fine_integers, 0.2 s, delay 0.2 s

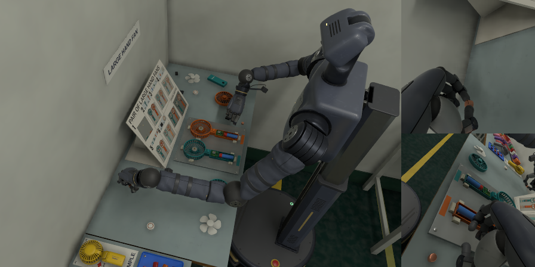R 357 -161 48, 0 5 -100, -5 100 5, 11, tips 18 28 106, 17 66 108, 6 43 74, -10 40 65, -21 39 58. L 632 380 40, 23 27 -94, -84 53 -5, 1, tips 18 -34 106, 18 -57 108, 7 -43 68, -9 -40 60, -21 -39 55. Base. Camera 159 880 1169, 22 -61 -76, -91 -40 6
35681,-16131,4825,-820,31348,829,1136,1766,2829,10614,1741,6602,10797,640,4328,7384,-976,4044,6464,-2115,3882,5846,63232,38027,3971,-13627,24484,1783,78,1780,-3429,10598,1846,-5681,10772,660,-4331,6791,-949,-3962,6030,-2098,-3947,5474,0,0,0

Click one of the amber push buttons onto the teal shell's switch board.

33166,-20116,4649,-39,31341,847,1140,1761,2842,10697,1741,6597,10791,640,4336,7408,-979,4049,6543,-2132,3857,5973,56738,30921,4442,-12951,24849,1719,0,1885,-4313,10232,1992,-4815,10307,662,-4334,6394,-953,-3974,5811,-2106,-4060,5204,-3,0,4
